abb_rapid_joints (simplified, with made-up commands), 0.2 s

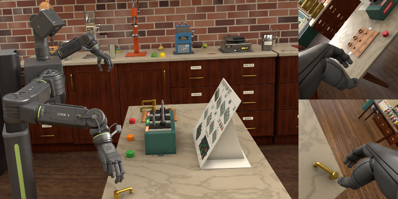R joints 95 122 -102 99 54 -63 64, 226 -715 875, 0 1 -100, 24 -97 -1, 30, tips 13 18 104, 20 61 105, 5 61 106, -8 34 56, -18 33 50. L joints 149 95 -122 125 101 -78 3, 391 331 1052, 1 0 -100, -85 52 -1, 33, tips 12 -17 105, 20 -62 105, 5 -62 105, -8 -34 55, -18 -33 50. Torso joints 650. Base. Camera 19 -1919 1448, 26 93 -25, 96 -28 -5
T_ROB_R: MoveAbsJ [95.0,121.6,-102.0,98.5,53.7,-63.0,63.7], v10, fine, tool0;
T_ROB_R: g_MoveTo 29.9;
T_ROB_R: Set_thumb [12.7,18.2,104.4];
T_ROB_R: Set_index [20.2,60.5,105.4];
T_ROB_R: Set_middle [5.3,60.7,105.7];
T_ROB_R: Set_ring [-8.3,33.8,55.6];
T_ROB_R: Set_little [-18.0,33.1,50.1];
T_ROB_L: MoveAbsJ [149.2,95.1,-121.5,125.3,101.1,-77.6,2.6], v10, fine, tool0;
T_ROB_L: g_MoveTo 32.6;
T_ROB_L: Set_thumb [12.4,-17.0,104.6];
T_ROB_L: Set_index [19.8,-62.2,105.0];
T_ROB_L: Set_middle [5.4,-62.1,105.2];
T_ROB_L: Set_ring [-8.4,-33.9,55.5];
T_ROB_L: Set_little [-18.0,-33.1,50.0];
Set_torso [650.0];
Set_base [0.0,0.0,0.0];

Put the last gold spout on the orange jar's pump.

T_ROB_R: MoveAbsJ [95.2,121.5,-102.5,98.1,53.0,-62.9,64.1], v20, fine, tool0;
T_ROB_R: Set_thumb [12.8,18.1,104.4];
T_ROB_R: Set_ring [-8.3,33.9,55.5];
T_ROB_R: Set_little [-17.7,32.7,49.7];
T_ROB_L: MoveAbsJ [149.1,95.2,-121.6,125.3,101.0,-77.6,2.5], v10, fine, tool0;
T_ROB_L: g_MoveTo 32.3;
T_ROB_L: Set_thumb [12.5,-16.8,104.6];
T_ROB_L: Set_ring [-8.5,-33.9,54.8];
T_ROB_L: Set_little [-17.4,-33.2,49.3];
Set_base [-0.1,0.1,0.0];
